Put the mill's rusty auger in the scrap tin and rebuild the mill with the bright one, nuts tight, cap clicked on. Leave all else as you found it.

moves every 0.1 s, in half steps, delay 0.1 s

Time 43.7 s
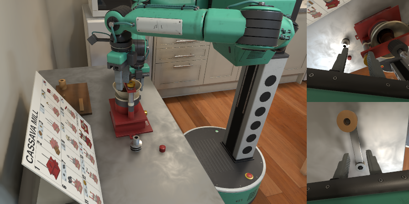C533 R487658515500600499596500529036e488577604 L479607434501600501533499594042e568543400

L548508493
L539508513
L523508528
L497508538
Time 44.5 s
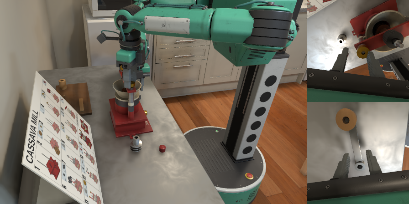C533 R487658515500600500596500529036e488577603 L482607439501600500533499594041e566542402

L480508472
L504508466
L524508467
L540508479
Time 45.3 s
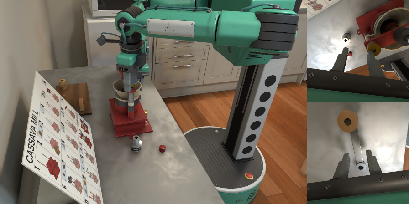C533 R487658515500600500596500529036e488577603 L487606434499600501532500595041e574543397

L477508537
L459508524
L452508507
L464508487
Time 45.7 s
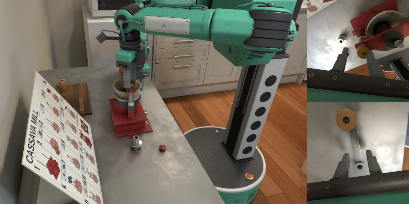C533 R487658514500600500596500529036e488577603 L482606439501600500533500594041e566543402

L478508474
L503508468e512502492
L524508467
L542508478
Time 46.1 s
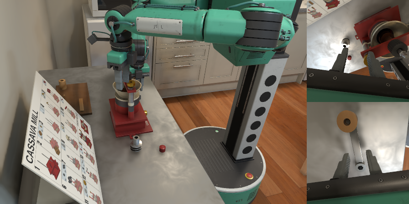C533 R486658515500600499596500529036e488577604 L479606434501600501533499594042e568543400

L548508493
L539508513
L523508528
L499508534
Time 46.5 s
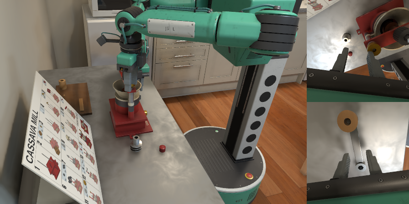C533 R487658514500600500596500529036e488577603 L487606434499600501532500595041e574543397

L479508533
L476508525
Le485494511
hold
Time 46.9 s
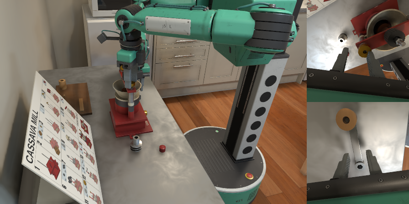C533 R487658514500600500596500529036e488577603 L484606438500600500533500594041e569542400

hold
L481508504
L465508503
L466508490
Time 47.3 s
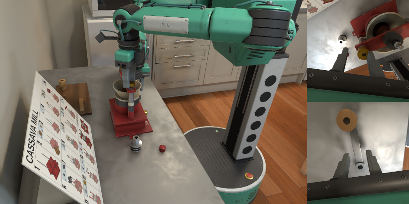C533 R487658514500600500596500529036e488577603 L482606438501600501533499594041e566542402

L480508475
L503508468
L527508467
L543508476
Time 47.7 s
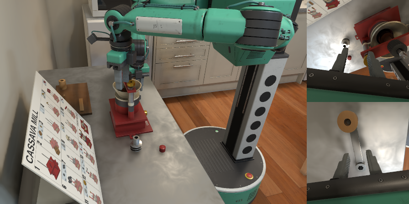C533 R486658515500600499596500529036e488577604 L479606434501600501533499594042e568544400

L548508493
L539508516e517494492
L523508528
L499508537
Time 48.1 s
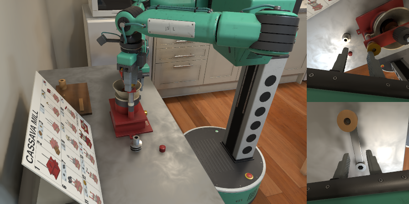C533 R487658514500600500596500529036e488577603 L487606434499600501532500595041e574543398

L477508537
L458508525
L452508507
L462508489
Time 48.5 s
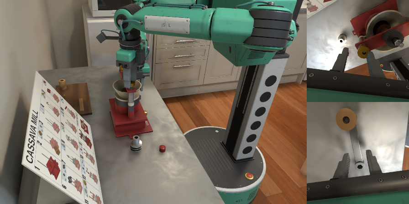C533 R487658514500600500596500529036e488577603 L482606439501600500533499594041e566543402

L481508474
L503508468
L524508467
L541508476e535498479
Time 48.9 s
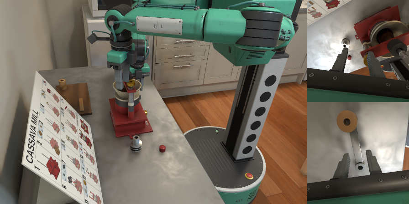C533 R487658515500600499596500529036e488577604 L479606434501600501533499594042e568544400

L548508493
L542508513
L523508528
L497508535
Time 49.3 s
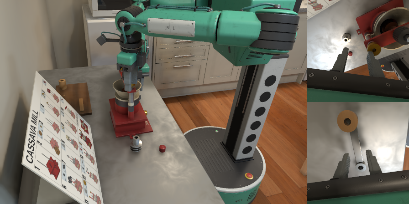C533 R487658514500600500596500529036e488577603 L487606434499600501532500595041e574543397

L477506534
L478498523
L488488514
L502488514
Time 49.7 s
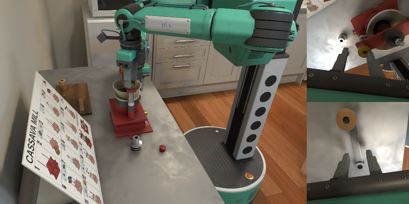C533 R486658515500600500596500529036e488577604 L484606439501600500533500594042e569542400

L512492519
L511502515
L504512507
L501516504e493502504
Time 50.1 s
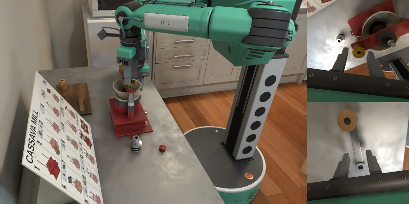C533 R487658515500600500596500529036e488577604 L485605441500600500533500594042e569542400

L500514503
L503508503
L503502503
hold
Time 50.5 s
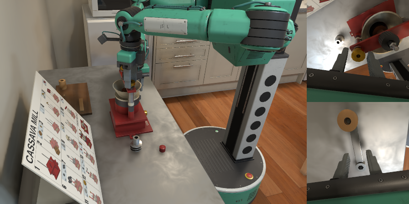C533 R487658514500600500596500529036e488577604 L485609442500600500533500594042e569543400

L501498501500500500460
L501498501500500500460
L501498501500500500466
hold
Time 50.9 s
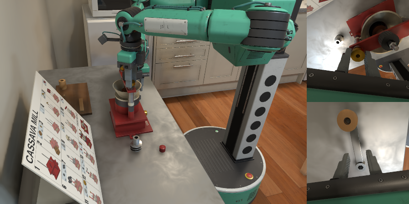C533 R487658515500600500596500529036e488577604 L485609442500600500533500594029e569543400

L500498500499492501500
L500498500499454501500
L500496500500414500500e495490507
L500496500500394500500
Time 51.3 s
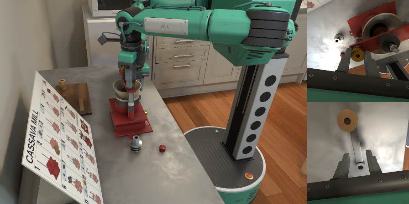C533 R487658515500600500596500529036e488577604 L485609442500600500510500599028e569542401

L500496500499390499500e494486508
L500496500499390499500
L500494500499390501500e495482510
L501494501499390501500
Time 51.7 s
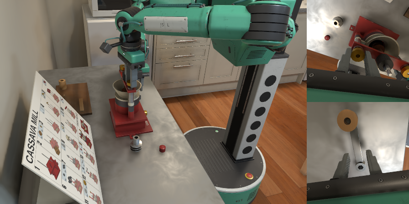C533 R487658515500600500596500529036e488577603 L485609442501600500435500576028e569538402

L501494501500390500500e495482510
L501496501500392500500
L501496501499398499500
L501496501499436499500e497488508
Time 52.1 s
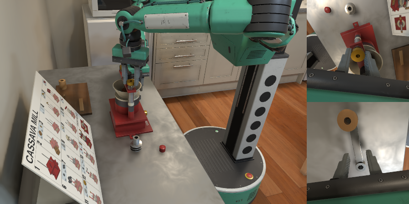C533 R487658514500600500596500529036e488577603 L485608442500600500401500514028e569535403

L501496501499478501500
hold
L501498501500500500500
hold
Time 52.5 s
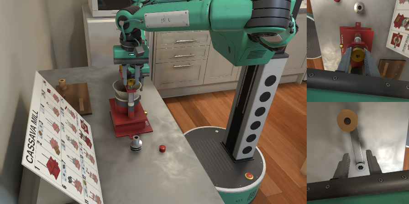C533 R487658514500600500596500529036e488577604 L485608442500600500401500485028e569534404

R501494501500500500506 L501496501
R500472500500508500500 L503480500499506501500
R500446497500516500500 L504466496499512501500
R499422487500522500500 L508470482500518500500
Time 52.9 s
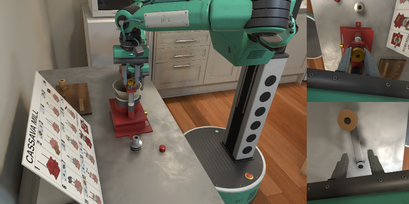C533 R486654514500600500597500525042e487574604 L485606441500600500401500488028e570533403

R497406476500528500500 L514488468500526500500
R492402464500532500500 L521516446500546500500
R488406457500534500500 L524542429500564500500e529534470
R486412450500536500500 L526558422500564500500
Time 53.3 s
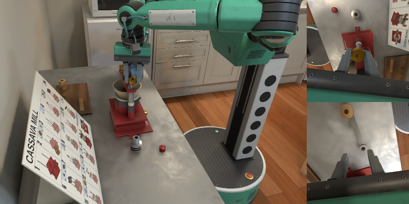C533 R485634508500600500600500503042e488564598 L488606432500600500401500516028e576537398

R487414444500536500500e509452442 L527566423500558500500
R484420439500534500500e513458434 L527570429500554500500
R483422434500534500500 L524572432499552501500
R483428431500536500500 L521576437499554501500
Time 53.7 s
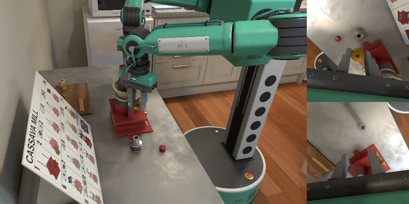C533 R481617495501600500597499477042e490555585 L493621415500600500417500556028e583547392

R482432430499540501500 L521582440500556500500e512540486
R481446433499540501500 L519586447500554500500e503536492
R485464443499536501500 L516588458499550501500e497540494
R489492459499528501500 L511594471499546501500e490542498
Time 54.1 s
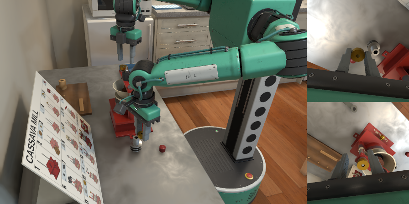C533 R477604479501600500586499450042e496550569 L497640402500600500446500584028e586556389

R494514479499520501500 L506590480499542501500e486552499
R499532493 L503574492499530501500e489552500
R500536500500504500500 L504552499500516500500
R503524503 L503532503
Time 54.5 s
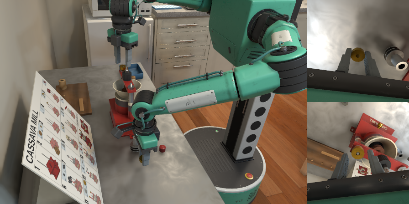C533 R475608474501600500579499439042e497553565 L499659398500600500471500596028e584565389

L501520501
hold
L503502503
hold
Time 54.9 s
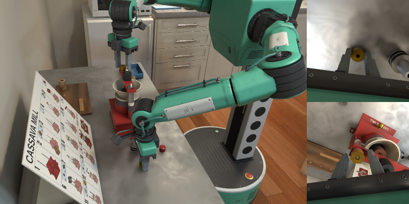C533 R475610474501600500579499439042e496553565 L499662398500600500472500596028e583567389

L503502503500500500500
hold
L503500503
R503498503499500501460 L503498503500500500514
R501498504499500501460
R501498504500500500461
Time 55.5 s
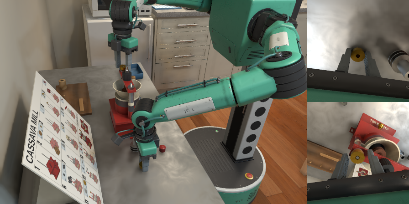C533 R475610474500600500579500439029e496553565 L499663398500600500472500596042e583567389

hold
R503496503500492500500
R503496503500454500500
R503496503500412500500
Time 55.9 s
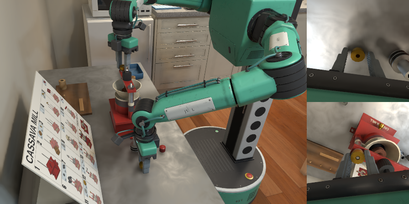C533 R475610474500600500583500444028e496554565 L499663398500600500472500596042e583567389

R503496503500394500500
R501496504500392500500
R501496504500390500500
R500496503501398499513 L501494501
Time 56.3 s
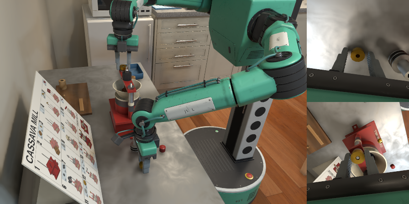C533 R475610474500600499598500520028e496556566 L499663398500600500472500596042e583567389

R500496503501438499500 L500478503
R500496503500478500500 L500464503
R503490503 L501472501
R504480504
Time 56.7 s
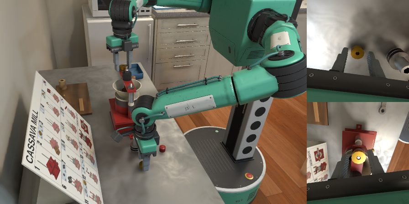C533 R475609474501600500583500555041e496556565 L499658398500600500472500596042e585565389

R504478504 L503496503
R507482507
R512488510
R517496512
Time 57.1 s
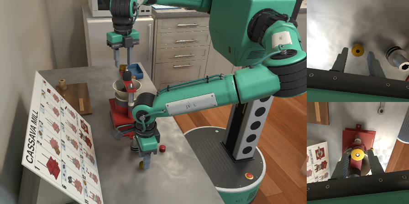C533 R476606475500600500583500555041e496554567 L499658398500600500472500596042e585565388

R514510509
R507518505
R501514501
hold
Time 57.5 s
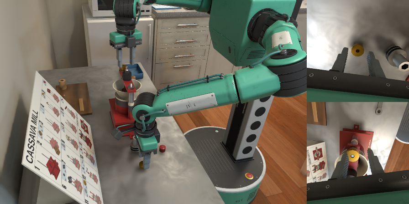C533 R478607476500600499584501555041e495554568 L499657398500600500472500596042e585565388

hold
hold
L499498501
R509510495
R523510484
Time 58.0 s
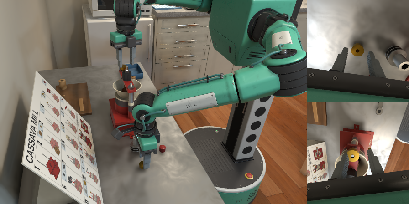C533 R478607476500600499584501555041e495554568 L499657398500600500472500596042e584565389

R536510483
R540510499
R533510518
R517510536
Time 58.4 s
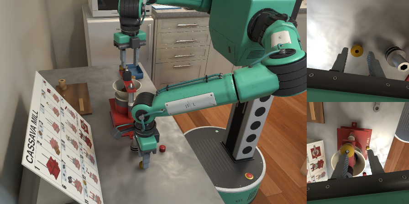C533 R483607475499600499584501554042e495554568 L498658398500600500472500596042e584565389

R497510544
R477510540
R465510527
R460510504
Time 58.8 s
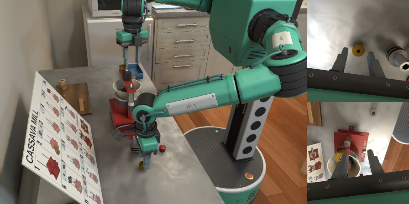C533 R482607482500600498583501556041e493554575 L499657398500600500472500596042e585565388

R470510482
R490510463
R514510457
R533510462
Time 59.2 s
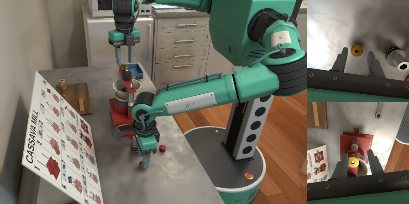C533 R477606478500600499584500555041e495554568 L498658398500600500472500596042e584565389

R540510479
R543510499
R533510521
R516510537
